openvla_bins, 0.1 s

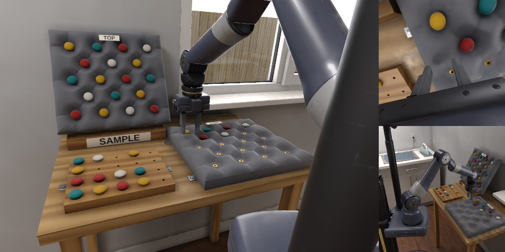R 3 11 789, -5 93 37, 93 -10 36, 41. Base. Camera 359, 5 -93 -37

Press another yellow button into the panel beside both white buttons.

112 130 120 128 128 128 95 128 128 128
